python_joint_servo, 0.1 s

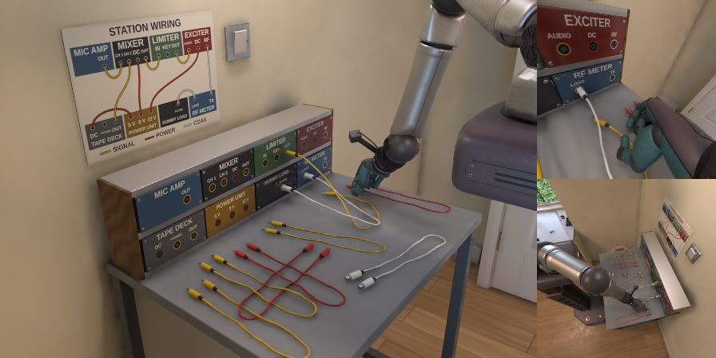R joints 43 81 12 94 1 -38 23, 537 -247 21, 40 22 -89, 49 -87 0, 6, tips 17 32 106, 18 62 108, 7 43 74, -10 40 66, -21 39 59. Torso joints 849. Base. Camera -76 785 594, 61 -68 -41, -76 -65 -3
arm.servo_j([0.747, 1.411, 0.213, 1.639, 0.017, -0.667, 0.402])
arm.gripper.move(0.006)
arm.move_thumb(0.017, 0.032, 0.106)
arm.move_index(0.018, 0.062, 0.108)
arm.move_middle(0.007, 0.043, 0.074)
arm.move_ring(-0.010, 0.040, 0.066)
arm.move_little(-0.021, 0.039, 0.059)
torso.move(0.849)
base.move(0.000, 0.000, 0.000)

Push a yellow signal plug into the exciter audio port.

arm.servo_j([0.699, 1.452, 0.206, 1.584, 0.121, -0.674, 0.396])
arm.move_thumb(0.017, 0.031, 0.106)
arm.move_ring(-0.010, 0.041, 0.065)
